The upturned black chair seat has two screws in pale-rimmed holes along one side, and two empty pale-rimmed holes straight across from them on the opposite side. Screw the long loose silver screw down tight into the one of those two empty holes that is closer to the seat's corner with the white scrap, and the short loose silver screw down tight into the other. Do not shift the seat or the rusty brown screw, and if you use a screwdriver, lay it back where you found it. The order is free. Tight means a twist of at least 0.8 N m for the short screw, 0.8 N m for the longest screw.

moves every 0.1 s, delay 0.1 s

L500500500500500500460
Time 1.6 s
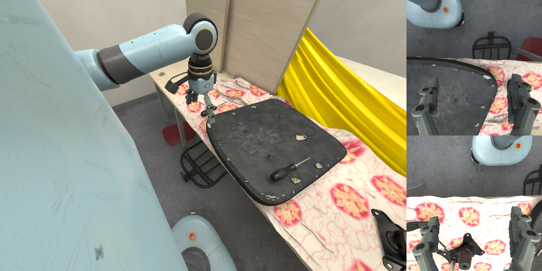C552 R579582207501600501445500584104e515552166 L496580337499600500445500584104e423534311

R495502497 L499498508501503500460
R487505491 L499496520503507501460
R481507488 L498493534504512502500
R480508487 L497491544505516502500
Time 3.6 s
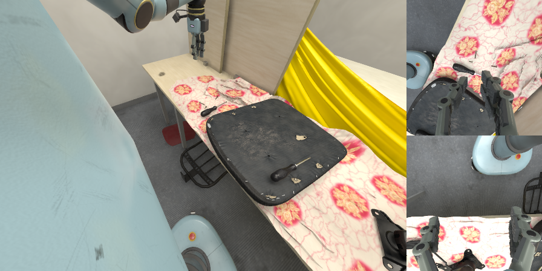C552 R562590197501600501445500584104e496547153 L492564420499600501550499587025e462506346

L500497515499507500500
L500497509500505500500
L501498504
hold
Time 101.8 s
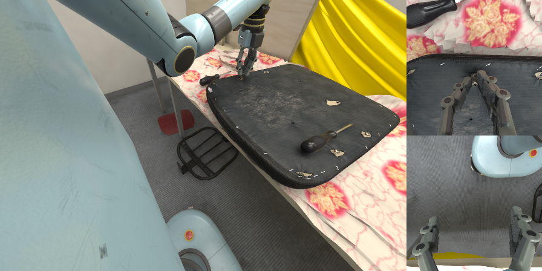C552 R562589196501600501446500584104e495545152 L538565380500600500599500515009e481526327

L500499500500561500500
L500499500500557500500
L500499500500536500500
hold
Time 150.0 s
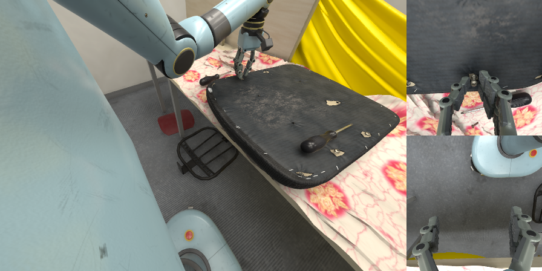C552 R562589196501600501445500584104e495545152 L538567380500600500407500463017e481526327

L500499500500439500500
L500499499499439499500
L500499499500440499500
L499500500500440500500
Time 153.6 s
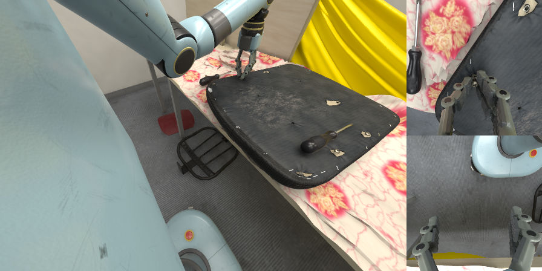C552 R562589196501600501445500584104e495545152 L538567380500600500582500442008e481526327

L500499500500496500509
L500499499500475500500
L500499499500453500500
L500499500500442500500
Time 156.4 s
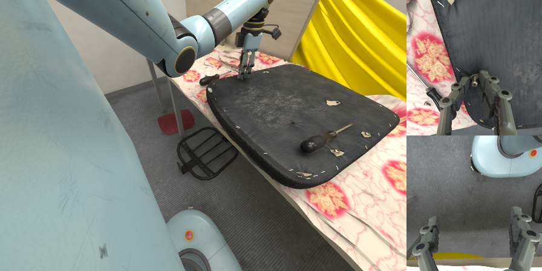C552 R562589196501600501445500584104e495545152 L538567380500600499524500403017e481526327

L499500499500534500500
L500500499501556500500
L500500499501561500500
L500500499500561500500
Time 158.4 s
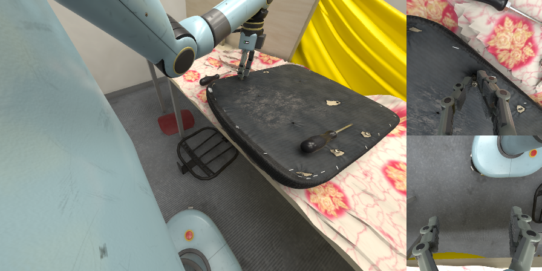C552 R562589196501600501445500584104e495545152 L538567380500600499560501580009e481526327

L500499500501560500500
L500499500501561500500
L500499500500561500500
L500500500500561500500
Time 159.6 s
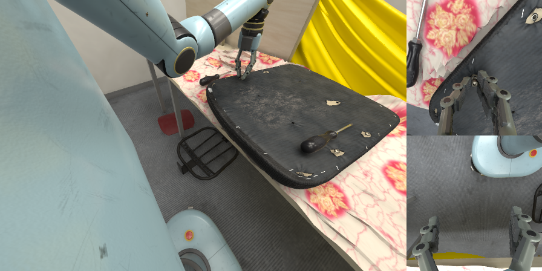C552 R562589196501600501445500584104e495545152 L538567380500600499593500463016e481526327

L500500499500439500500
L500500499500439500500
L500500500500440500500
L500500500500440499500
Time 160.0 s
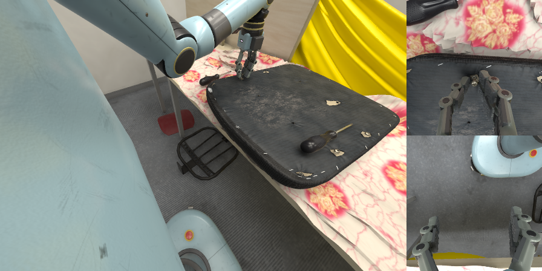C552 R562589196501600501445500584104e495545152 L538567380500600500581500559017e481526327

L499500500500440499500
L499499500499439500500
L500499500499439500500
L500500500499439500500
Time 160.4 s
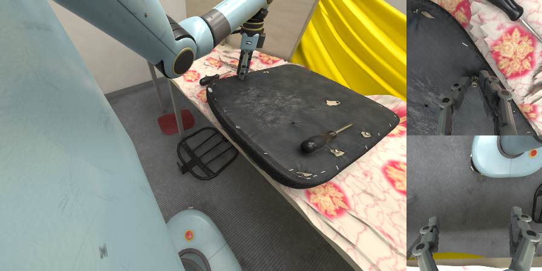C552 R562589196501600501445500584104e495545152 L538567380500600500505500600017e481526327

L500500500500440500500
L500499500500440500500
L500499499500440500500
L500500500500439499500
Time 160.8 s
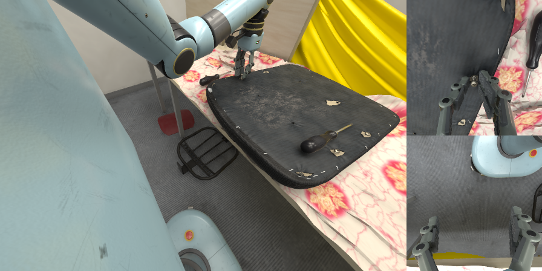C552 R562589196501600501445500584104e495545152 L538567380500600501426500567017e481526327

L500500500500439499500
L499500500499439500500
L500500500499440500500
L500499500500440500500
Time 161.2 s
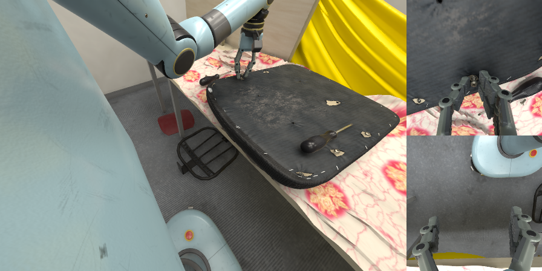C552 R562589196501600501445500584104e495545152 L538567380500600500400500495017e481526326

L500499500500439500500
L500499500500439499500
L500500500500440499500
L500500500500440500500
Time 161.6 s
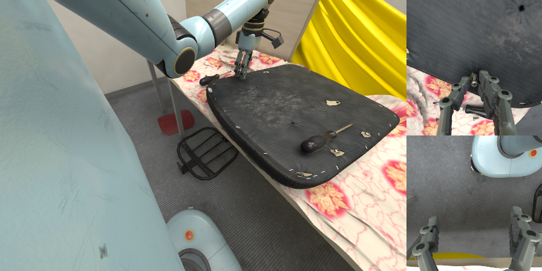C552 R562589196501600501445500584104e495545152 L538567380500600500450500413017e481526327

L500500499499439500500
L500499499500439499500
L499499500500448500491
L499499500500489500500
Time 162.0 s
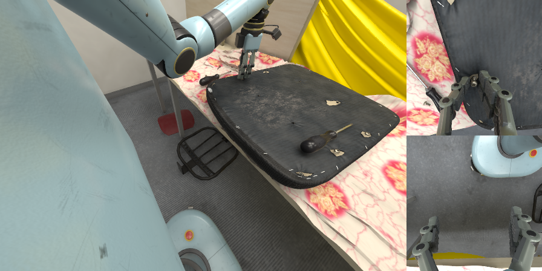C552 R562589196501600501445500584104e495545152 L538567380500600500525500403017e481526327

L500500500500534500500
L500500500500556500500
L500499499500560500500
L500499499501561500500
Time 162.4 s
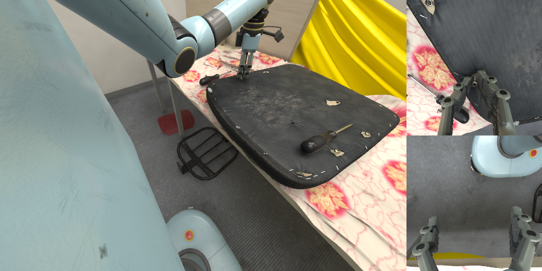C552 R562589196501600501445500584104e495545152 L538567380500600500468500405009e481526327

L499500499501561500500
L499499499500561500500
L499499500500561501500
L499499500500561501500
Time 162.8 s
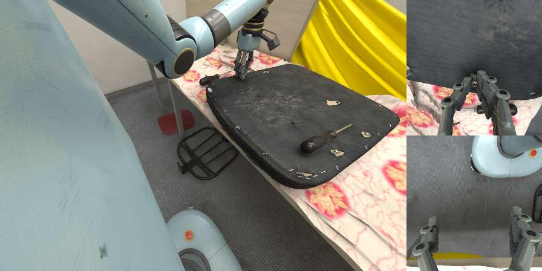C552 R562589196501600501445500584104e495545152 L538567380500600500406500466009e481526326

L499499500501560500500
L499499500501560500500
L499499500500560501500
L499499500500561501500
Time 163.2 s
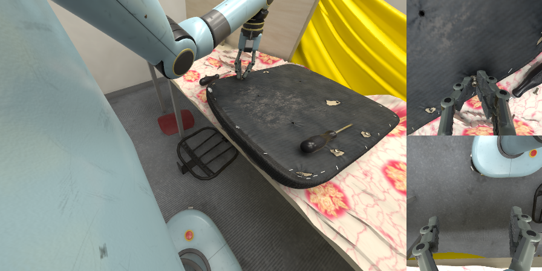C552 R562589196501600501445500584104e495545152 L538567380500600500414500551009e481526327

L499499500501561500500
L499499500501561500500
L499499500501560500500
L499499501500560500500
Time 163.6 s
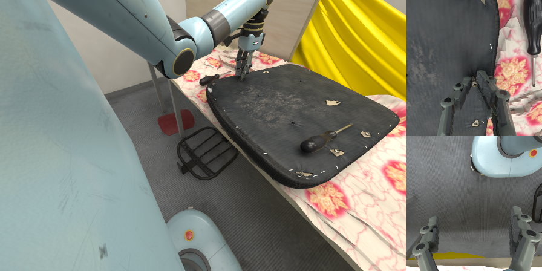C552 R562589196501600501445500584104e495545152 L538567380501600500486500599009e480526327

L500499501500561500500
L500499500501561501500
L500499500501560500500
L500499500501560500500
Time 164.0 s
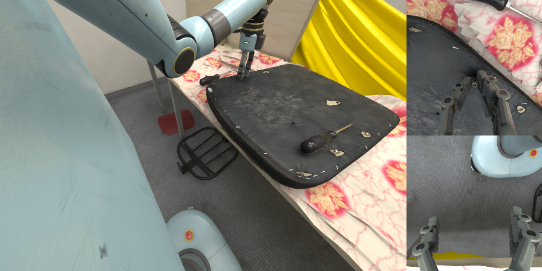C552 R562589196501600501445500584104e495545152 L538568380500600499568500573009e481526327

L500499500501561500500
L500499500501561500500
L500499500500561500500
L500499500500561500500
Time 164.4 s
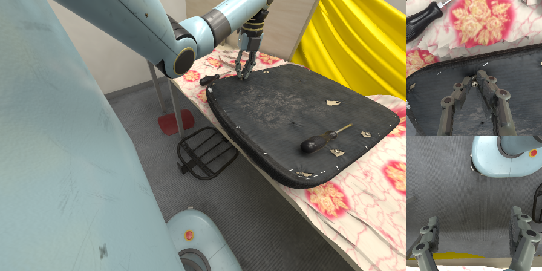C552 R562589196501600501446500584104e495545152 L538568380500600500600500493009e481526327

L500499500500556500500
L500499500500536500500
hold
hold
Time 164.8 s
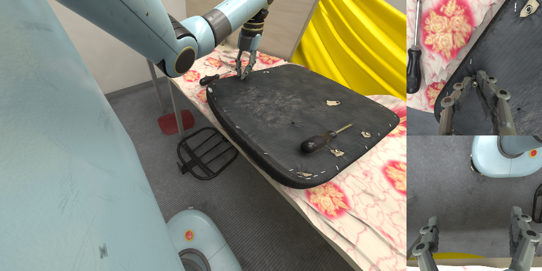C552 R562589196501600501445500584104e495545152 L538568380499600499582500442009e481526327

L500499499
L500499499500496500508
L500499499500475500500
L500499500500453500500
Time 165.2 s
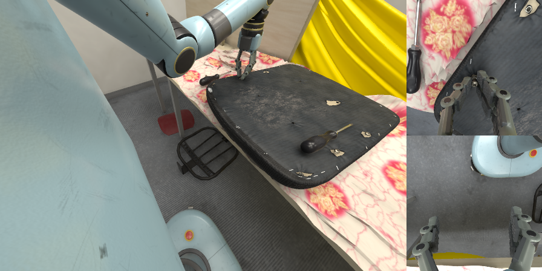C552 R562589196501600501445500584104e495545152 L538567380500600499589500455017e481526327

L500500500500442500500
L500500500500440500500
L500500500500439499500
L500499500500439499500
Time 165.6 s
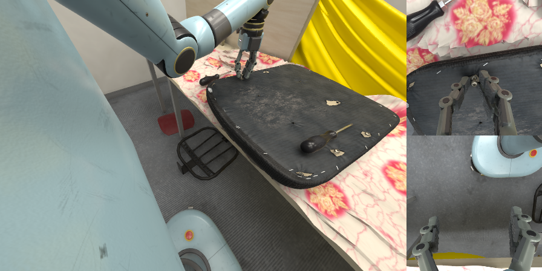C552 R562589196501600501445500584104e495545152 L538568380500600500592500539017e481526327

L499499500499440500500
L499500499499440500500
L500500500500439500500
L500500500500439500500
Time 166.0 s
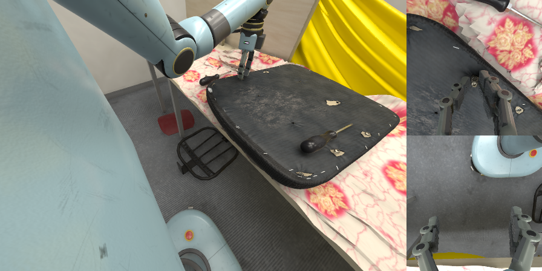C552 R562589196501600501445500584104e495545152 L538568380500600500527500596017e481526327

L500499500499439500500
L500500499499440500500
L500499500500440500500
L500500500500440500500
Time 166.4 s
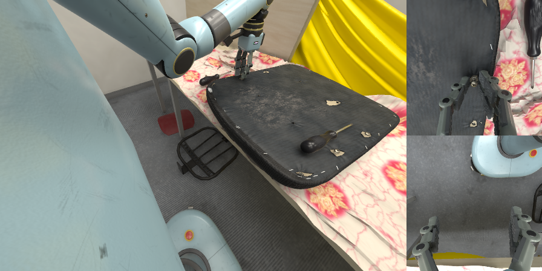C552 R562589196501600501445500584104e495545152 L538568380500600500452500588017e481526327

L500500500500439499500
L500500500500439499500
L499499500499439500500
L500499500499440500500
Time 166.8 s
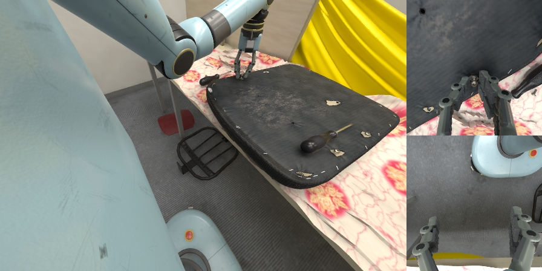C552 R562589196501600501445500584104e495545152 L538567380500600500400500506017e481526327

L500499500500440500500
L500500499500439500500
L500500499500439500500
L500500500500440499500
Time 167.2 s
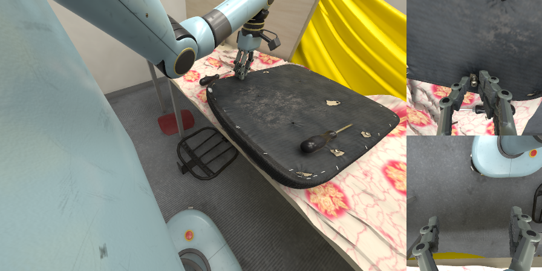C552 R562589196501600501445500584104e495545152 L538568380499600500432500426017e481526326

L500499500500440499500
L499499500499439500500
L500499500499439500500
L500500500500448500492
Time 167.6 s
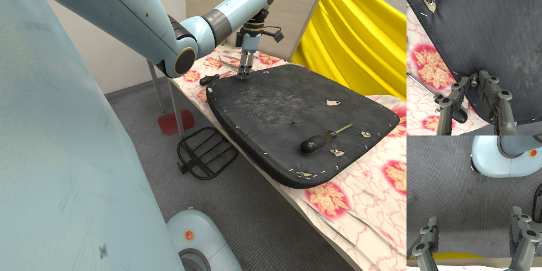C552 R562589196501600501445500584104e495545152 L538567380499600499515500401017e481526327

L500500500500489500500
L500500500500534500500
L500499500501556500500
L500499499501560500500
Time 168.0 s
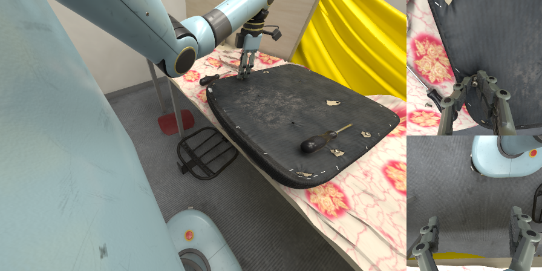C552 R562589196501600501445500584104e495545152 L538568380499600500490500401009e481526327

L500499499500561500500
L499499499500561500500
L499499499500561500500
L499499500500561500500
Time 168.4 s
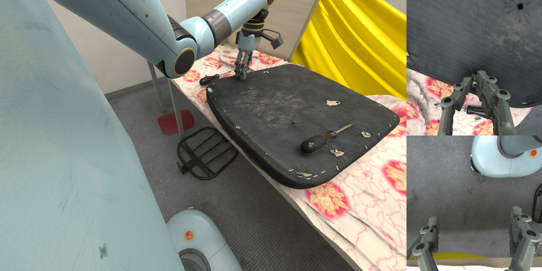C552 R562589196501600501445500584104e495545152 L538568380500600500423500437009e481526326

L499499500501560500500
L499499500501560500500
L499499500501561501500
L499499500500561501500
